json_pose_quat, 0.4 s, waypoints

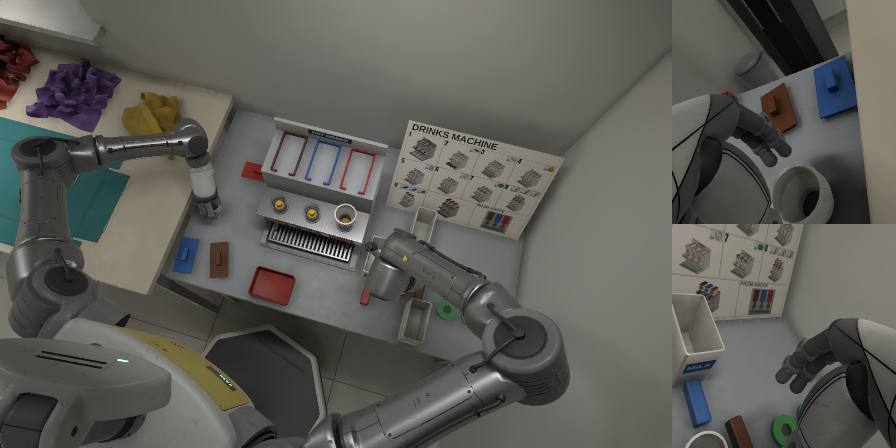R 564 -248 202, 0 -1 -100, 82 -58 0, 66, tips 12 10 134, 26 92 136, 7 92 136, -11 44 71. L 455 384 62, -1 0 -100, 69 72 -1, 72, tips 12 -7 134, 26 -95 135, 7 -95 135, -11 -44 71. Base. Camera 258 -215 1271, 27 19 -94, 56 -83 0
{"right": {"position": [0.564, -0.248, 0.202], "rotation": [0.002, 0.888, 0.460, -0.002], "gripper": 0.066, "thumb": [0.012, 0.010, 0.134], "index": [0.026, 0.092, 0.136], "middle": [0.007, 0.092, 0.136], "ring": [-0.011, 0.044, 0.071]}, "left": {"position": [0.455, 0.384, 0.062], "rotation": [0.002, -0.373, -0.928, 0.003], "gripper": 0.072, "thumb": [0.012, -0.007, 0.134], "index": [0.026, -0.095, 0.135], "middle": [0.007, -0.095, 0.135], "ring": [-0.011, -0.044, 0.071]}, "base": [0.000, 0.000, 0.000]}

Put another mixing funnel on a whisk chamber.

{"right": {"position": [0.564, -0.248, 0.203], "middle": [0.007, 0.093, 0.136], "ring": [-0.011, 0.043, 0.070]}, "left": {"position": [0.454, 0.384, 0.044], "rotation": [0.002, -0.373, -0.928, 0.001]}}
